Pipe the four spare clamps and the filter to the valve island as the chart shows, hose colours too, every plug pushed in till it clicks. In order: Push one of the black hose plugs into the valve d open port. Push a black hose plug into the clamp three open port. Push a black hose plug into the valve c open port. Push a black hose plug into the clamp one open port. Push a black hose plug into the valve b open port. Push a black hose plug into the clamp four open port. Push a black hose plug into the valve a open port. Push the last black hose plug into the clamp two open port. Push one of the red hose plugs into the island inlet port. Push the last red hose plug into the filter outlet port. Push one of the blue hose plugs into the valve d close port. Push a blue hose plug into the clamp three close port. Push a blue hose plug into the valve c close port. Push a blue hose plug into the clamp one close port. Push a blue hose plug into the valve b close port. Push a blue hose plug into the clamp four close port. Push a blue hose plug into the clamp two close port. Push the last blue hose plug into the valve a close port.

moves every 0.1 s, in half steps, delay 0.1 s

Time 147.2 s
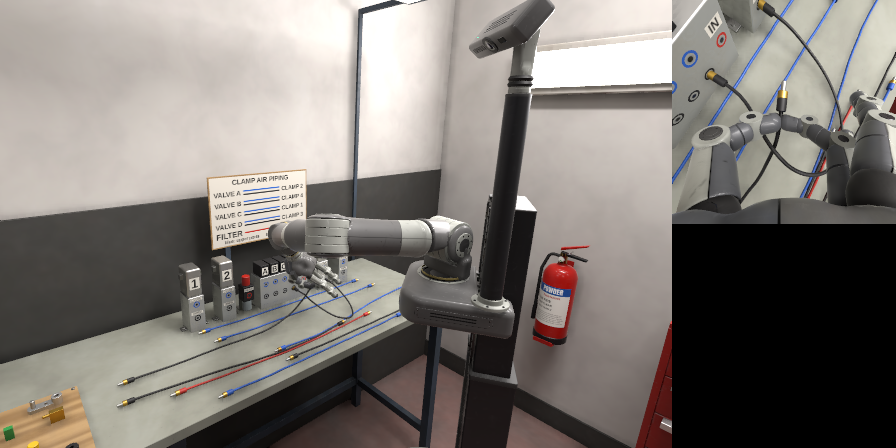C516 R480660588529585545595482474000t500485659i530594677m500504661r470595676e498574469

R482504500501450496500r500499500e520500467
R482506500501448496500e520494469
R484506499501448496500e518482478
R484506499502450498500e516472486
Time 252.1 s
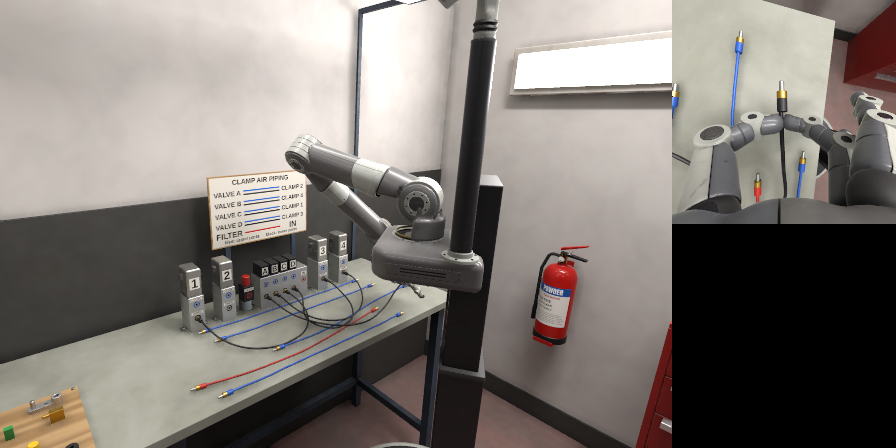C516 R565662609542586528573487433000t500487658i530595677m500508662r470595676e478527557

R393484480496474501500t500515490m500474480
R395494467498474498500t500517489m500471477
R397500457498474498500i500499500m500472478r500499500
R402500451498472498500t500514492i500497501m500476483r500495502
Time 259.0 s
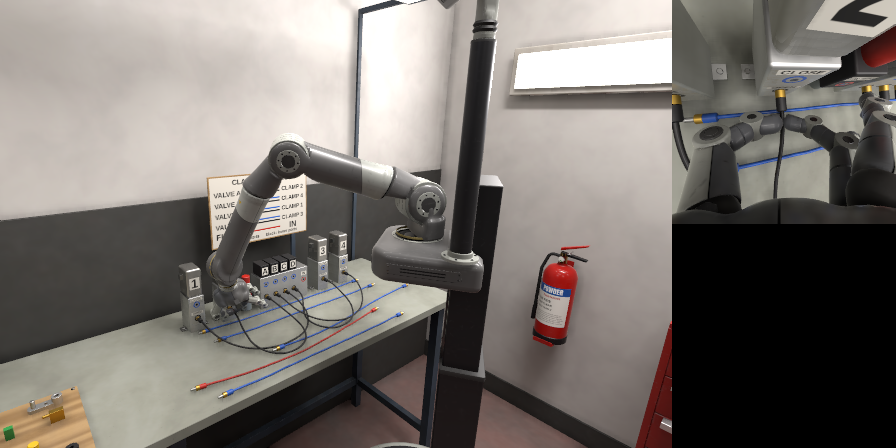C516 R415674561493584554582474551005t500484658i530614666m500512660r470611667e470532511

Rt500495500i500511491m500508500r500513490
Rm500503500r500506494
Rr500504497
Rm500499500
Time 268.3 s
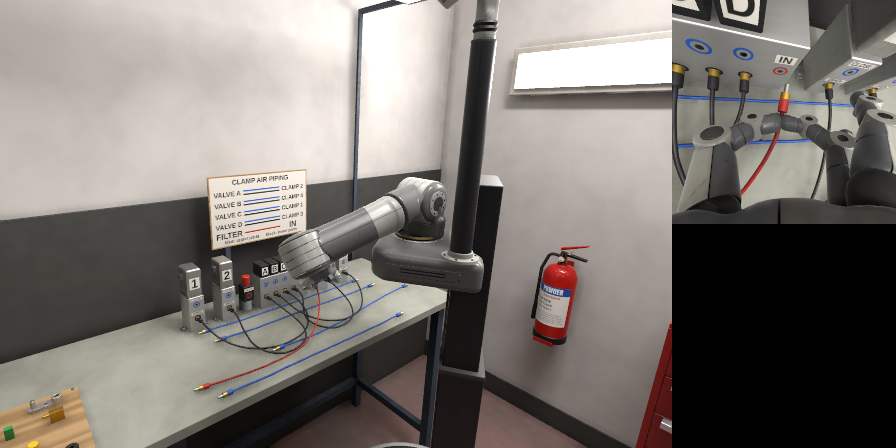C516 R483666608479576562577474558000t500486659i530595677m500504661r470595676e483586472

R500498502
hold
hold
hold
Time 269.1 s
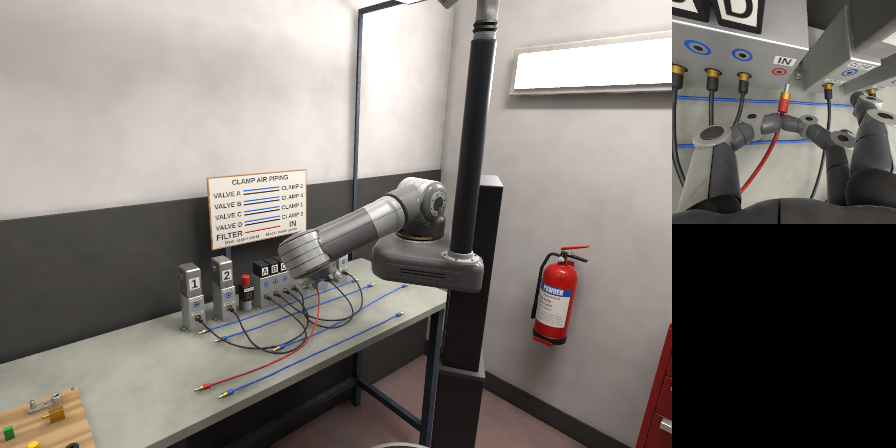C516 R483666608479576562577474558000t500486659i530595677m500504661r470595676e483586472

R496500501505494485500
R498502500507496484500
R498502500505494487500
R498500500505494487500
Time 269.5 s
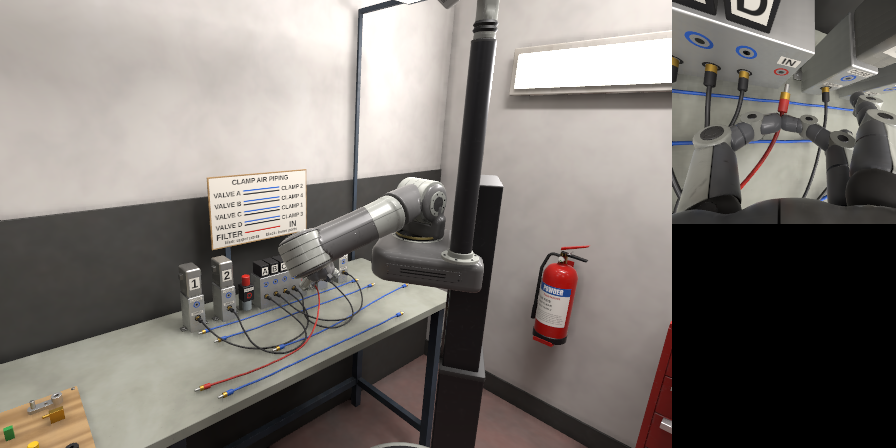C516 R482666609485575564571463560000t500486659i530595677m500504661r470595676e484585470

R496500501507496484500
R496500501507496484500
R496500501507496486500
R498500500507496486500
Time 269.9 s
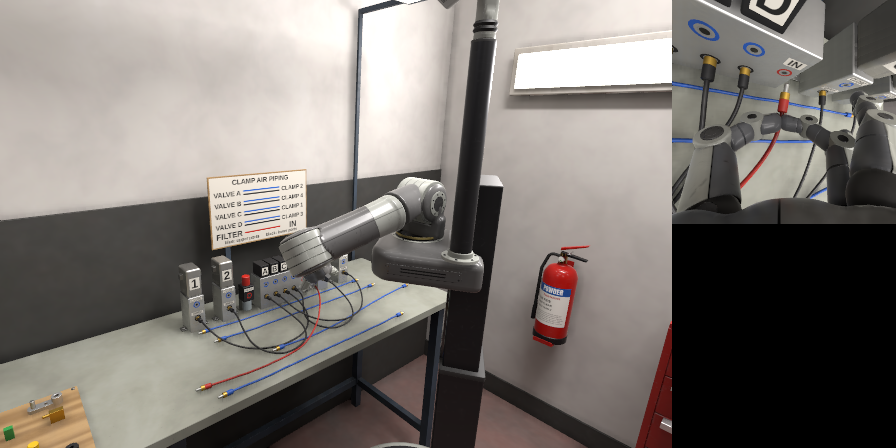C516 R482666609491574567564453561000t500486659i530595677m500504661r470595676e484583469

R498500500507496486500
R496500501507496486500
R496500501507496486500
R498500502508496488500
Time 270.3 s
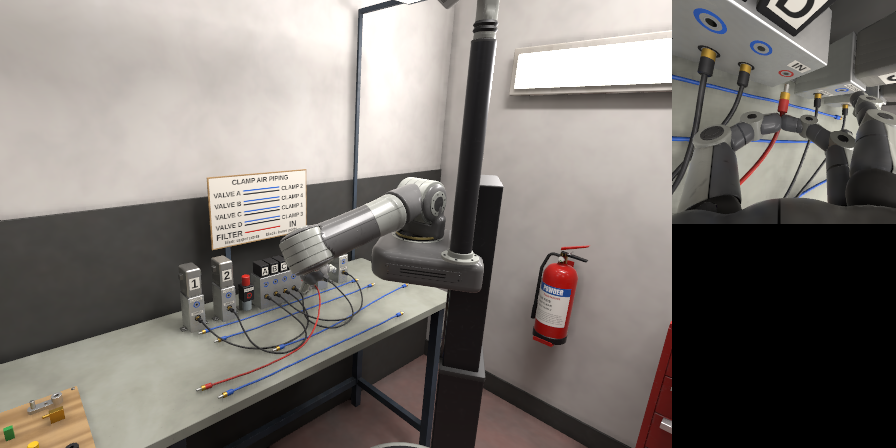C516 R481666609496570571556443560000t500486659i530595677m500504661r470595676e484581468

R498502502508496488500
R498502500510496488500
R498500500510496488500
R496500501510496488500
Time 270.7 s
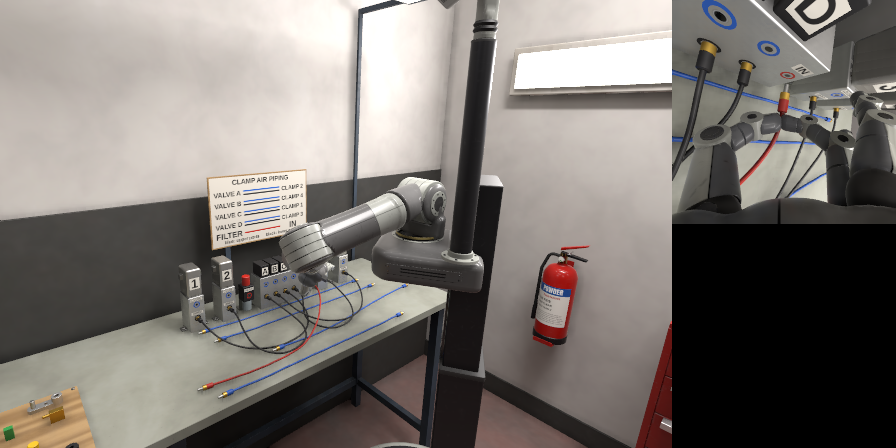C516 R481666609500566575548434557000t500486659i530595677m500504661r470595676e484580467

R496500501508498488500
R498500500508498490500
R498500500505498495500
hold
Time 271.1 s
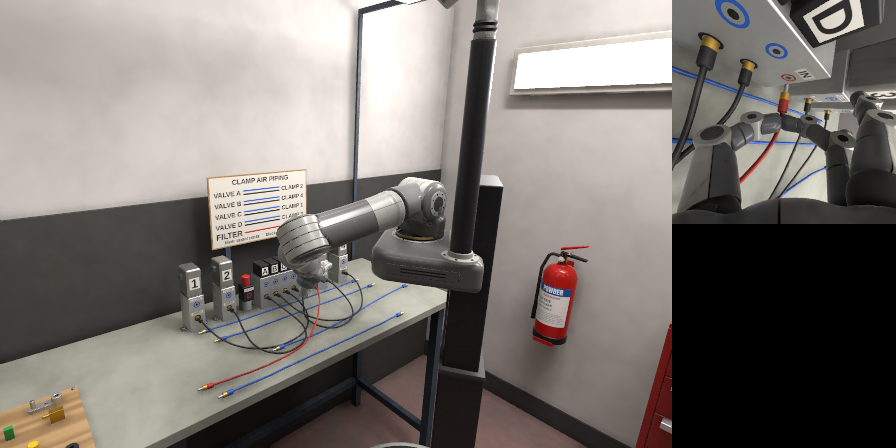C516 R480666610504561579541427554000t500486659i530595677m500504661r470595676e482575469

hold
hold
R500500502502498502500
R498500502505496503500
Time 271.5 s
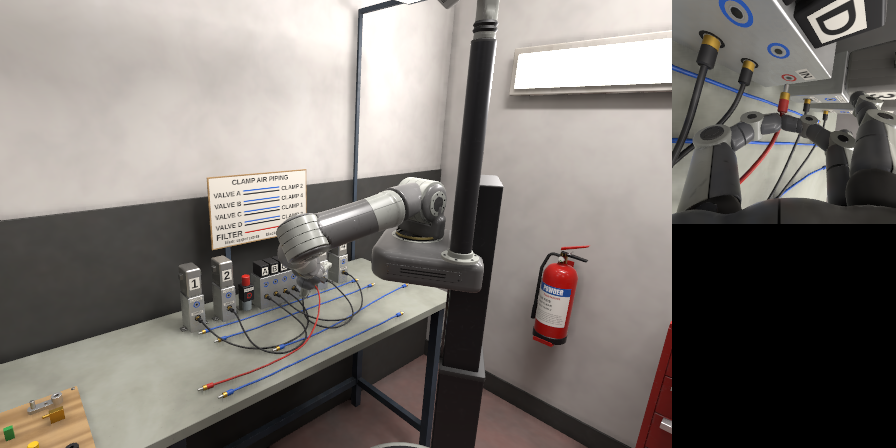C516 R480666610504560580541427554000t500486659i530595677m500504661r470595676e483577468

R495498505503494503500
R490498510503496503500
R488500513
R491500514
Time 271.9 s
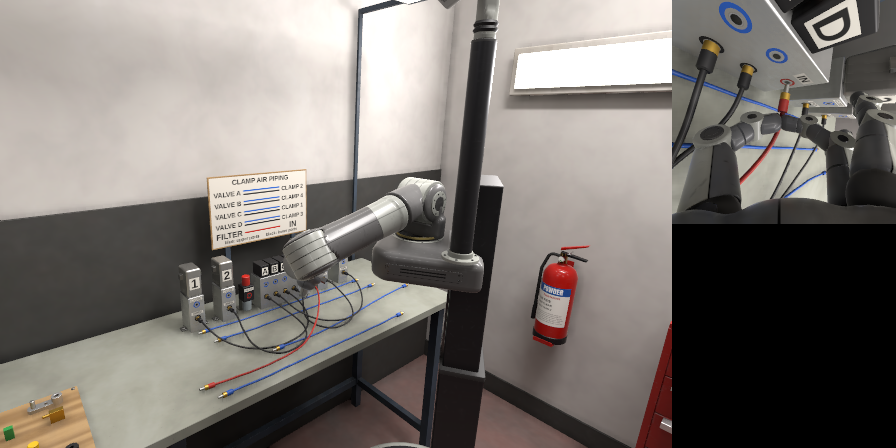C516 R478666611500558581541426553000t500486659i530595677m500504661r470595676e486584466

R491500514
R487500515
R486500519
R488500521
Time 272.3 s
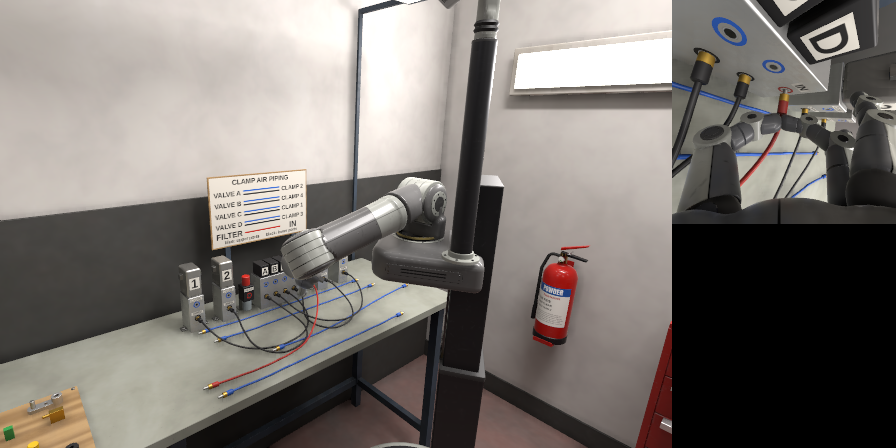C516 R477666614500559581541426553000t500486659i530595677m500504661r470595676e485584468

R488498521
R486500521
R484500520m500468472
R485500517
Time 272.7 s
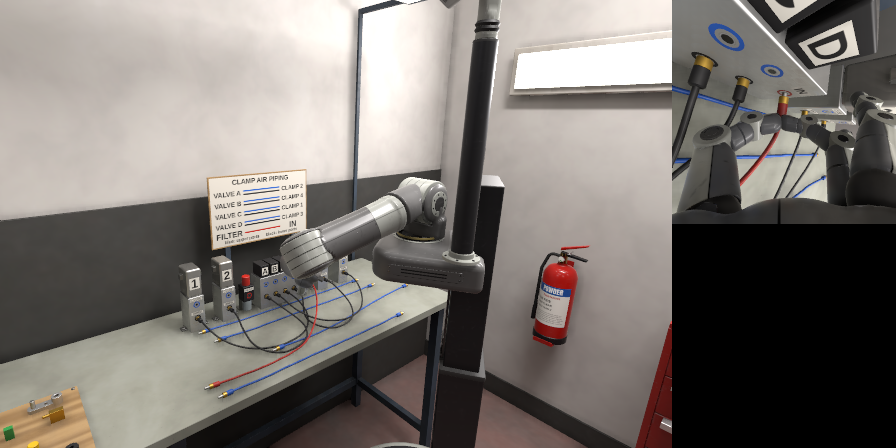C516 R477666614500559581541426554000t500486659i530595677m500504660r470595676e484584469

R488500513
R493500508
R497502503
R500500498
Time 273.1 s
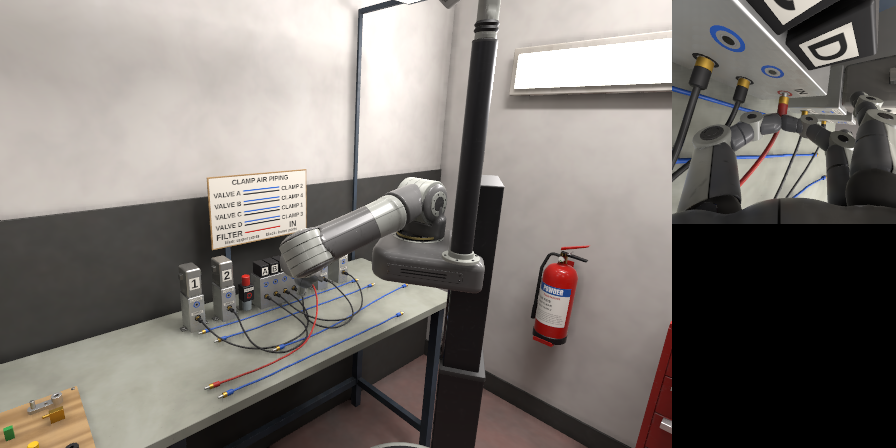C516 R477666614500559581541426554000t500486659i530595677m500504661r470595676e485584468

hold
hold
hold
hold
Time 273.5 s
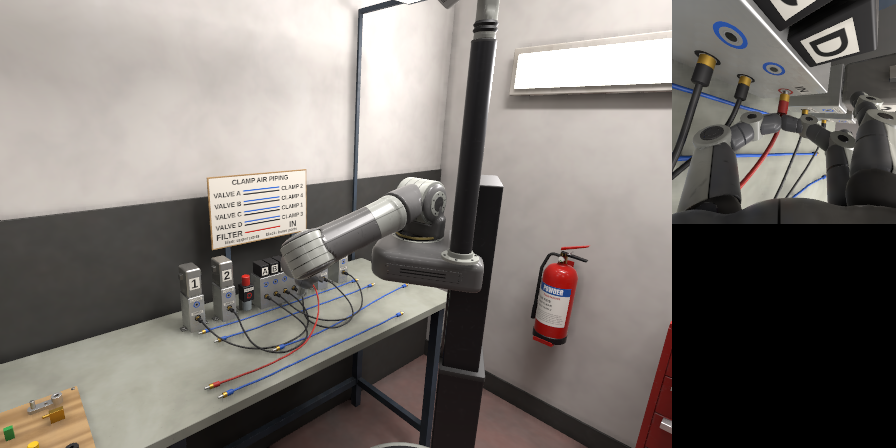C516 R477666613500558581541426553000t500486659i530595677m500504661r470595676e485584468

R494500509
R491500516
R490500519
R488500519
R484500520
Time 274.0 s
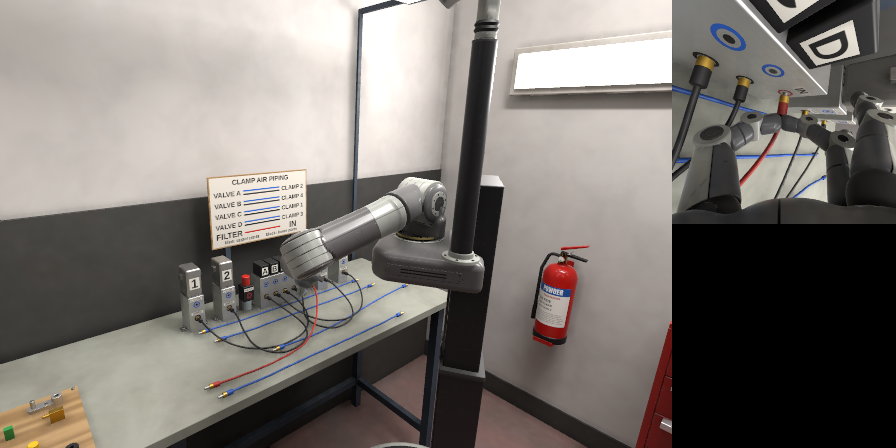C516 R477666614500559581541426554000t500486659i530595677m500504660r470595676e484584469

R482500520
R481500518
R481500518
R486500519
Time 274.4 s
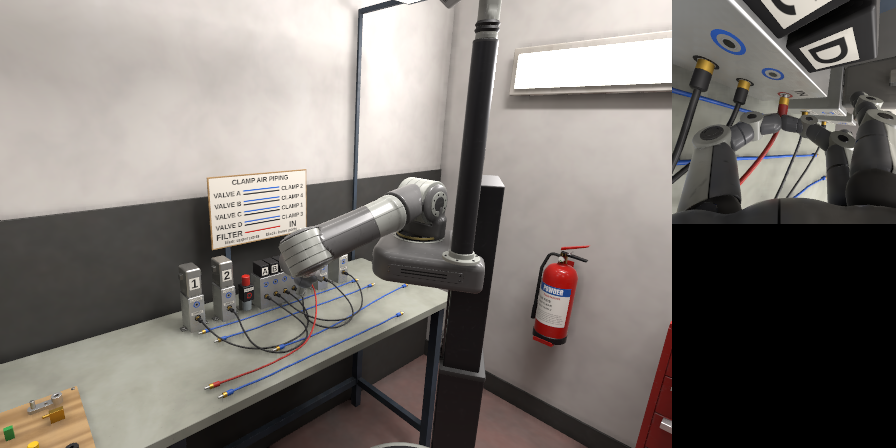C516 R476666614500559581541426554000t500486659i530595677m500504660r470595676e483583470

R489500523e494510511
R491500524e496514511
R493500524e498518511
R496502517e499512506
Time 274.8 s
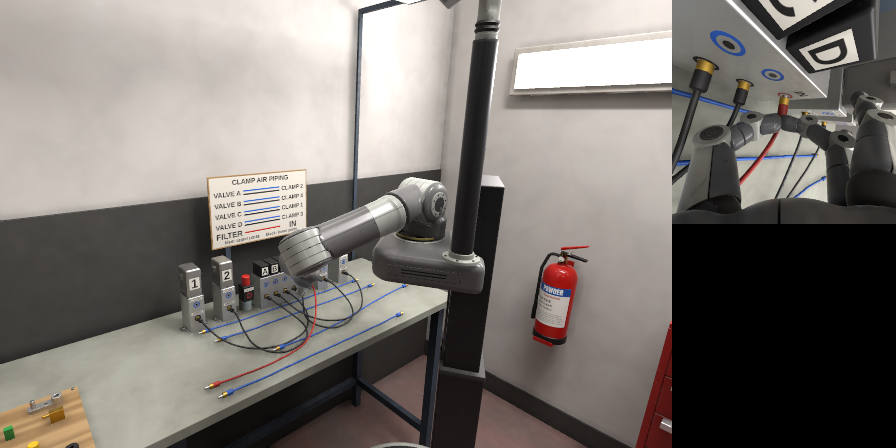C516 R476666614500559581541426554000t500485659i530595677m500504660r470595676e484584470

R496502511e500506502
R497502505e502502498
R498500498e502498498
Re500498500
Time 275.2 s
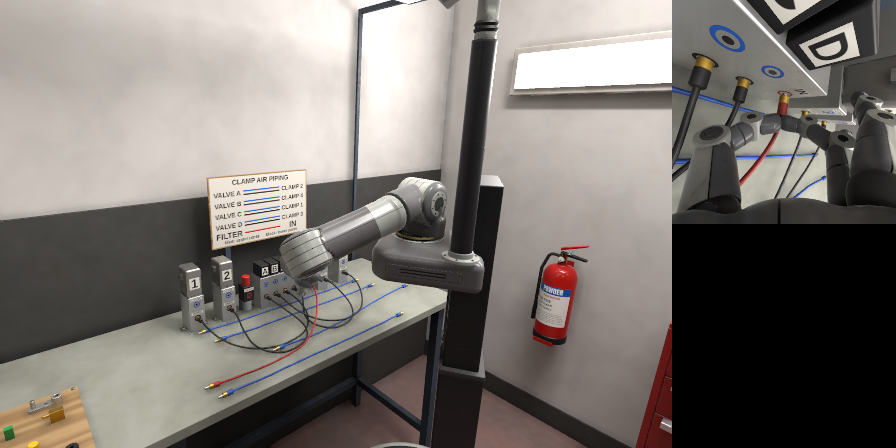C516 R477666614500559581541426553000t500486659i530595677m500504660r470595676e485584468

hold
R497500505
hold
hold
R494500509
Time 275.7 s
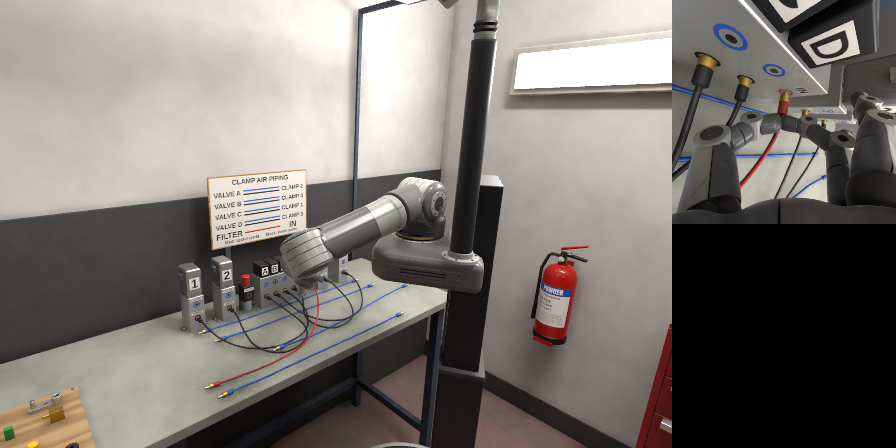C516 R477666613500558581541426553000t500486659i530595677m500504660r470595676e485584468

R493500514
R491500516
R488500519
R487500525
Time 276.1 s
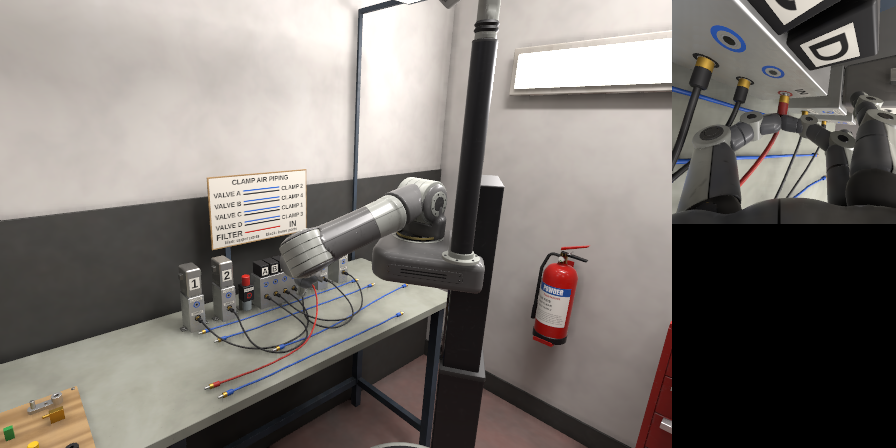C516 R476666614500559581541426554000t500486659i530595677m500504660r470595676e484584469

R488500531
R490500531
R492502528
R489502527
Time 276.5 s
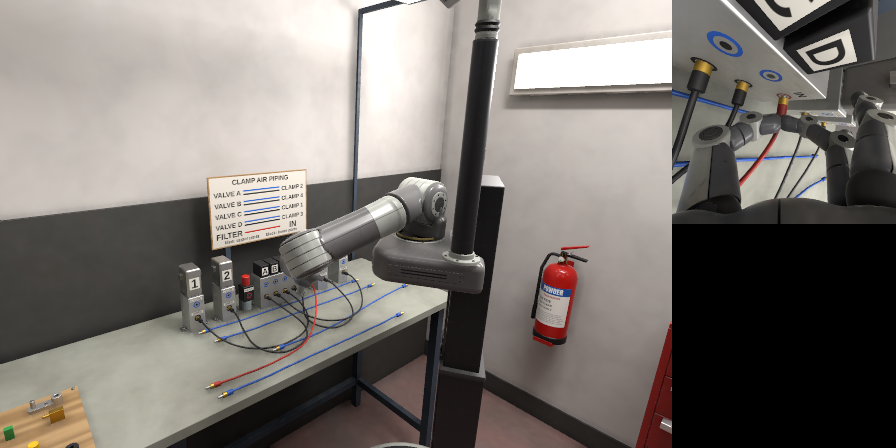C516 R476666615500559581541427554000t500485658i530595677m500504660r470595676e484585470

R489502525t500523485m500468473
R486502521
R483502518
R492504512
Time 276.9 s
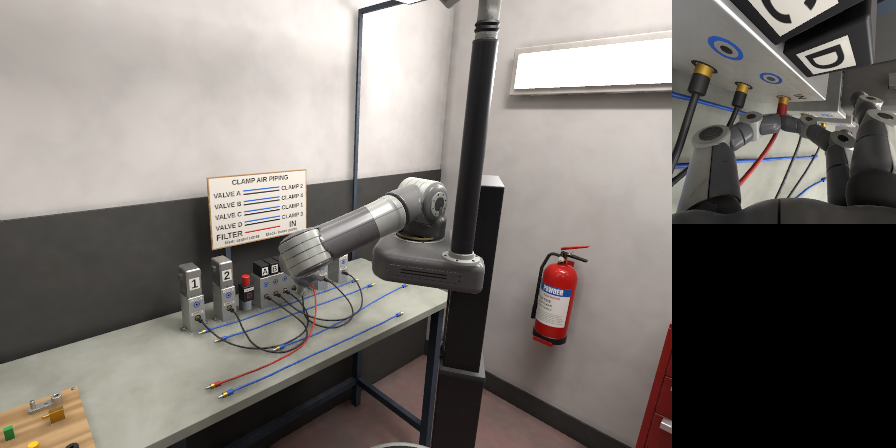C516 R475666615500559581541426554000t500485658i530595677m500503660r470595676e483583470

R499502504
R502500500
R503500497
Rt500523484
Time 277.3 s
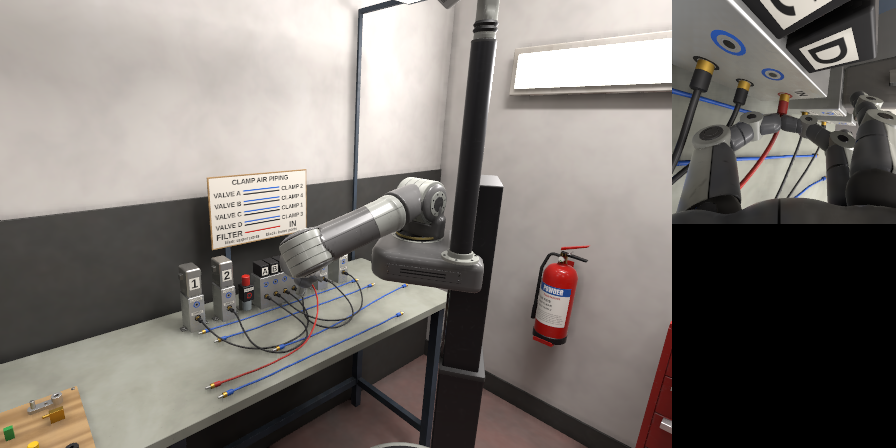C516 R476666614500558581541426553000t500486659i530595677m500503660r470595676e484584468

hold
R500500502
hold
Rt500522484
Rt500516488i500508496m500478481r500508497
Rt500503495i500520488m500498493r500520489
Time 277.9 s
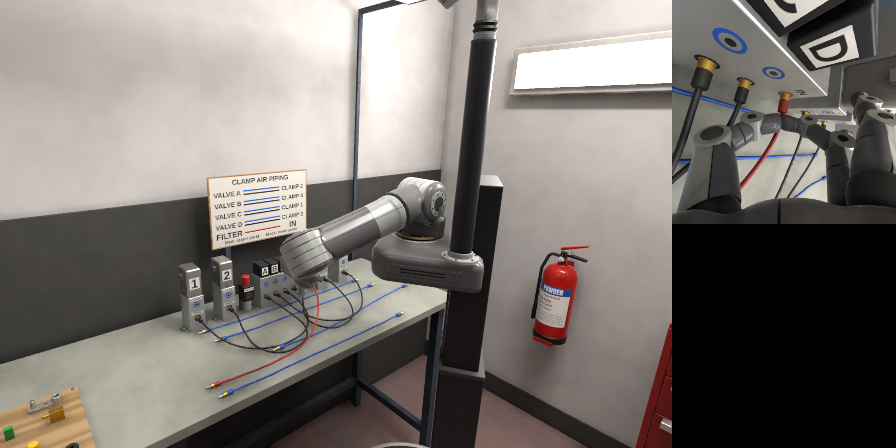C516 R476666614500558581541426553000t500486659i530596676m500504661r470596675e485584468

Rt500494499i500522487m500513499r500523486
Rt500493499m500516500r500518488
Rt500491501i500514489m500516503r500514489
Rt500495501m500508502
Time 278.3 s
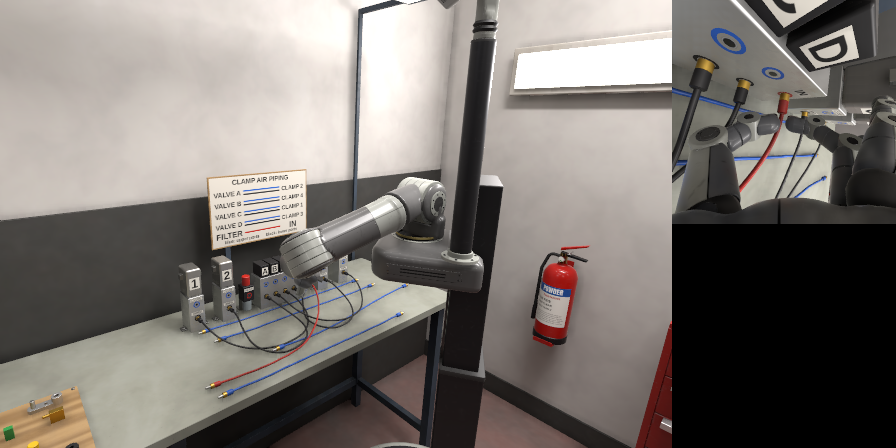C516 R476666614500558581541426553013t500480658i530618663m500517660r470620661e485584468

Rm500502500
hold
Rt500499500
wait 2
R500500498
R501490485
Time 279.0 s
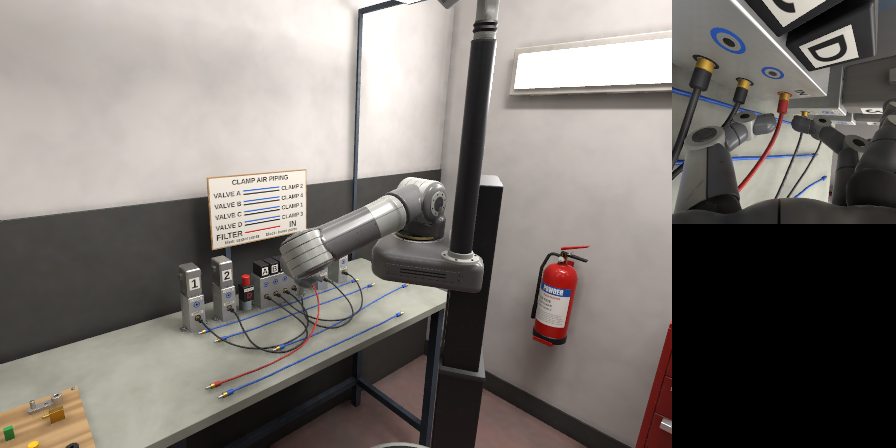C516 R476666614500558581541426553018t500478657i530624657m500519660r470625657e485584468

R504476469
R514456452
R522444438498496500500t500501500e533432444
R507454417493486504500e562454425
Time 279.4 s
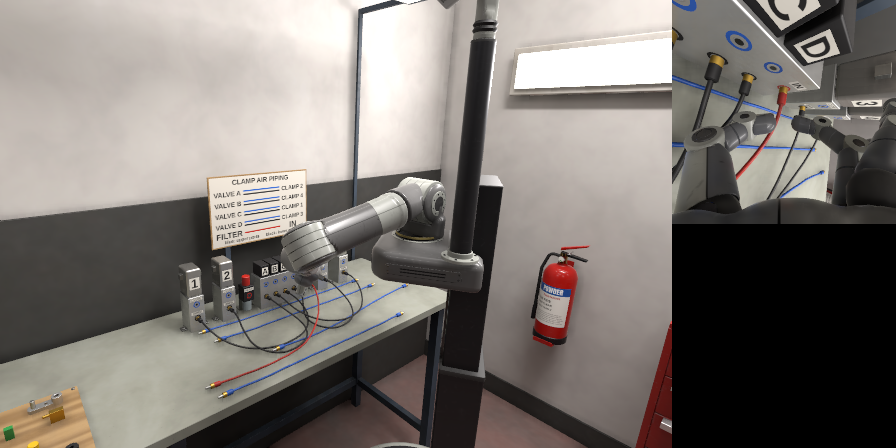C516 R478659606499559581541426554018t500478658i530624657m500519660r470625657e489573459

R484474397489476506500e591484411
R464490387486470509500e605506416
R451504384482466510500e605512427
R446512383481464508500e598510442
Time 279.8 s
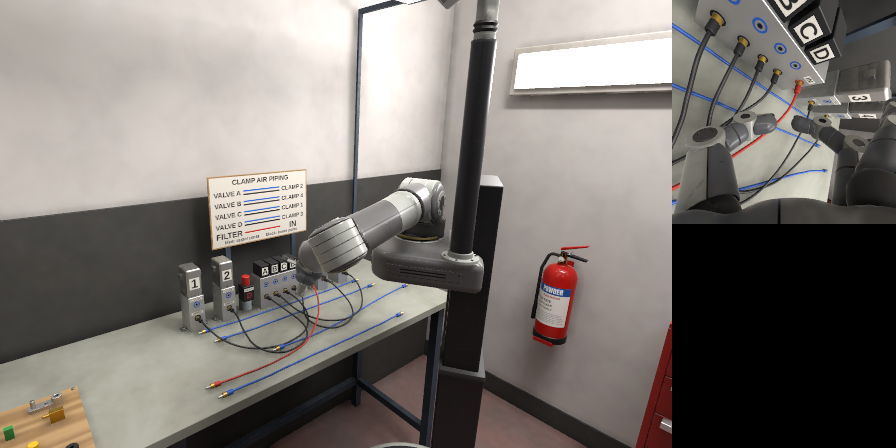C516 R473654582480565573533434567017t500479658i530624657m500519660r470625657e511572441

R444512383479462507500e588510455
R444510383478462505500e576506465
R442512383478462505500
R442512381478462503500
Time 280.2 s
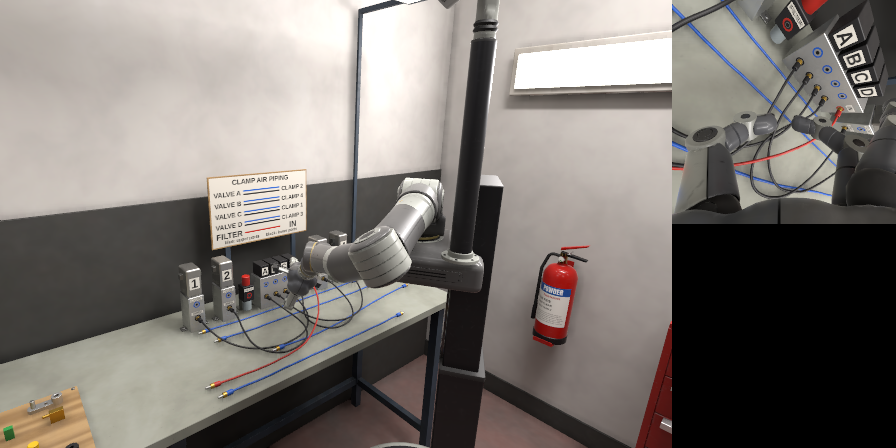C516 R460656556459573554515446583017t500479658i530624657m500519660r470625657e529573433

R444510381478462501500
R444510381478464501500
R442512381477462499500
R442512381477462497500
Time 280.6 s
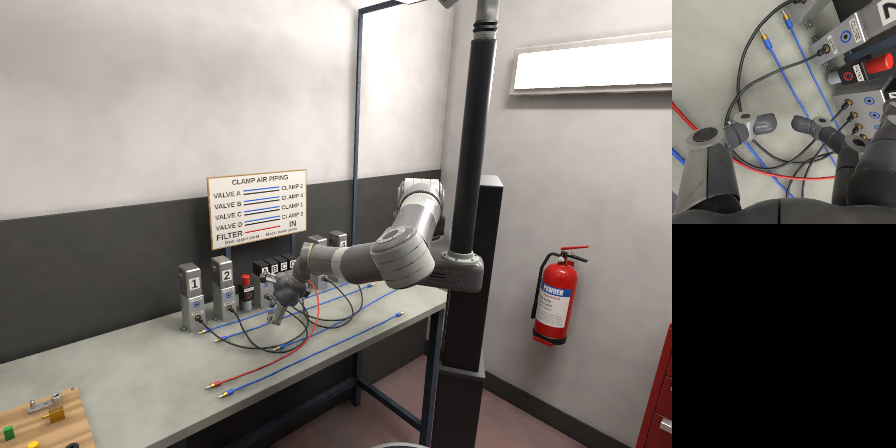C516 R448659529447580529490460591017t500479658i530624657m500519660r470625657e535570430

R442512381477462497500
R444516383478462494500
R445522385480462492500
R449532396482466492500
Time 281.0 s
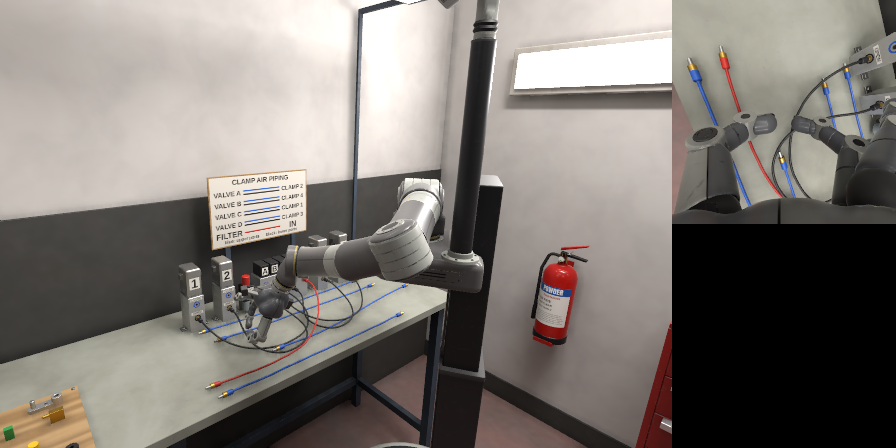C516 R436662502446584501463476590017t500479658i530624657m500519660r470625657e530566432

R457544413484472493500
R470544437489480494500e472522512
R481536459491486496500e481524508
R490522480
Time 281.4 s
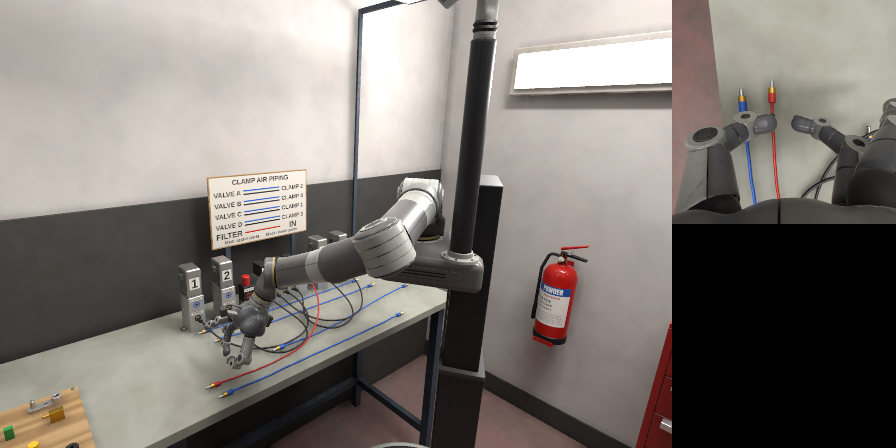C516 R428671485452586483446486583017t500479658i530624657m500519660r470625657e524570434

hold
hold
hold
R500500500
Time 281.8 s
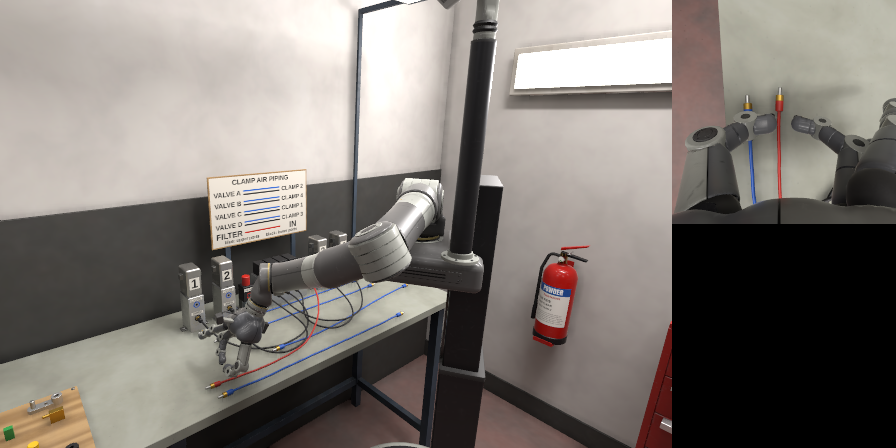C516 R427673483453586481444488582017t500479658i530624657m500519660r470625657e523570434

hold
hold
R500500498
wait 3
R500522500
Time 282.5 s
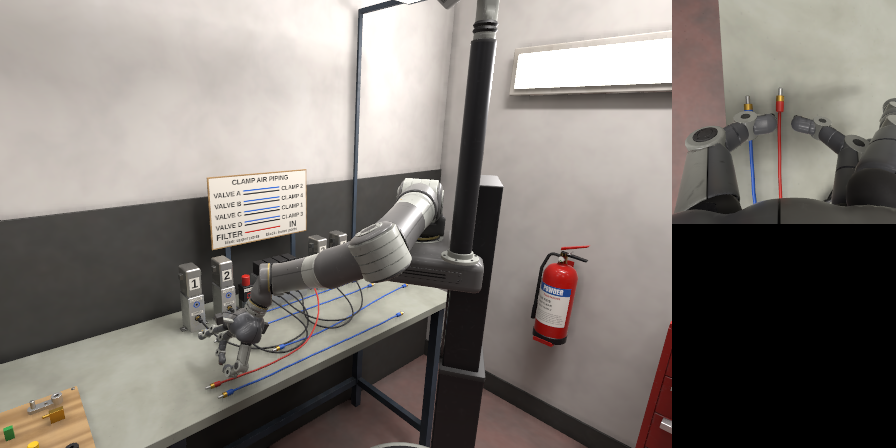C516 R427673483453586481444488582017t500479658i530624657m500519660r470625657e524570434

R500542500
R500546502
R500540500
R502530502
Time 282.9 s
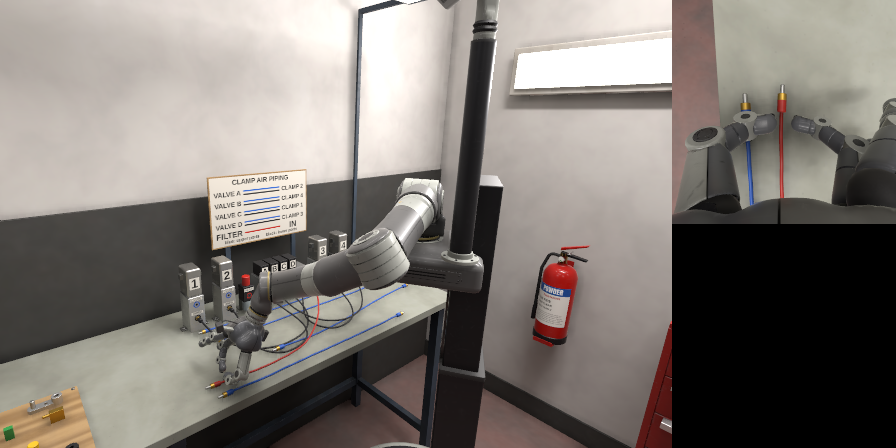C516 R427681482453586481444488582017t500479658i530624657m500519660r470625657e522576436

R504526501
Rt500503501m500495500
R501520496t500502502
Rt500502502
